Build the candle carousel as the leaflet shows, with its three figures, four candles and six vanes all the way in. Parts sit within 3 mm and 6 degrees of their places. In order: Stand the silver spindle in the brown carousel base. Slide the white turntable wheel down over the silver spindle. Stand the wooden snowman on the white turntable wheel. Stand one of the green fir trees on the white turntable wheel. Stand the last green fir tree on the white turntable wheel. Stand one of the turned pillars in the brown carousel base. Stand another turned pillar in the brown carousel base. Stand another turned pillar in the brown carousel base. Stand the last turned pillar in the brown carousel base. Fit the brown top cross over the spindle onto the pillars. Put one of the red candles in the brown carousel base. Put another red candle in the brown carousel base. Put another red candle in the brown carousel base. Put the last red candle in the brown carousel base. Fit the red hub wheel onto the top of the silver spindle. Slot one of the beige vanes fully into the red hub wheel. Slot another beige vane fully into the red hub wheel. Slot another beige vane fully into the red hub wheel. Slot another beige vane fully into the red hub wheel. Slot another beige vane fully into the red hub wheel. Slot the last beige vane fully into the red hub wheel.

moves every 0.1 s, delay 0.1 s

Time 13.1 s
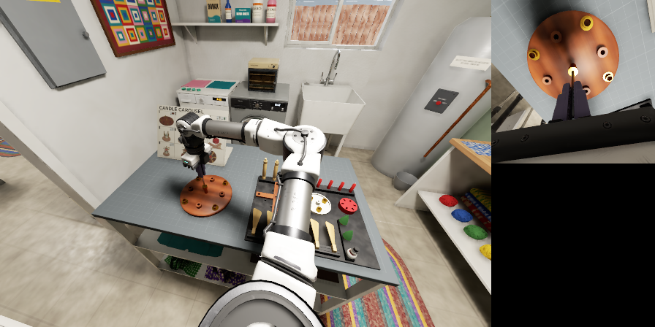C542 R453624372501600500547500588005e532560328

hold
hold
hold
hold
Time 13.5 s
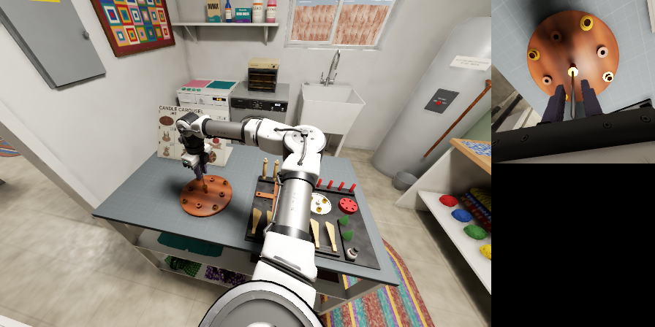C542 R453624372501600500547500588026e532560328

hold
R500488500
R500475500
R500466500
R500465500501501500500
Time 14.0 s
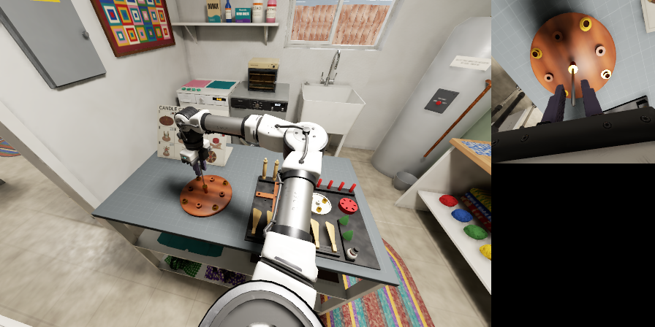C542 R453618372501600500547500588026e532557328

R503468500501503501500
R508473499501506502500
R520484497501509502500
R533494494502511503500
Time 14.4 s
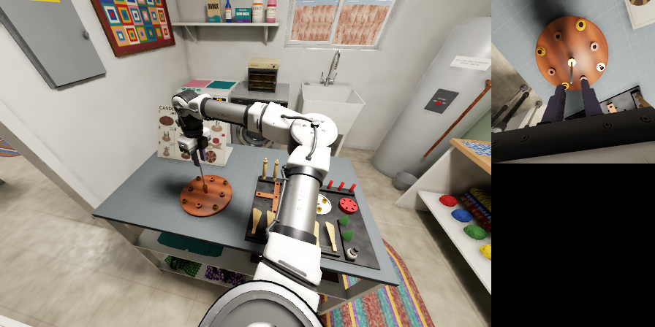C542 R455605371499600502552499586026e533551325

R547504492502514504500
R556510491503516505500
R560515491503518505500
R560517491504518504500
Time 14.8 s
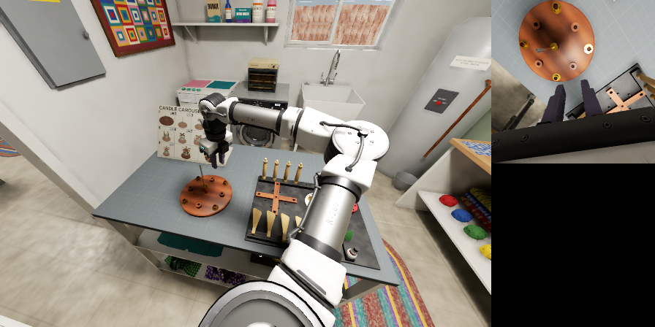C542 R475607368494600507568499573026e551550315

R560518491504519504500
R560518490505519504500
R560518491505520504500
R560518491506520503500
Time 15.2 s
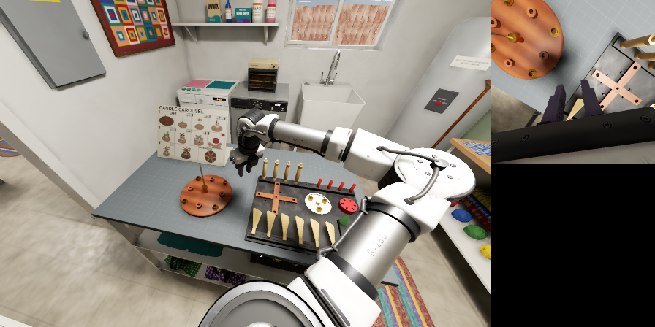C542 R501615364491598516586500552026e571553296

R561518492506520503500
R561518491506519502503
R561518492506519502500
R561518492506519501500
